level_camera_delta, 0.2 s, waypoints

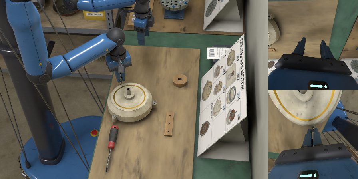R -135 1344 1321, 0 100 0, -93 0 -36, 9. L -31 1277 1494, 0 100 -1, 34 1 94, 51. Base. Camera 1436, -4 73 68, 100 6 0

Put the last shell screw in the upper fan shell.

R498507501500500500491 L500500500 B500500500
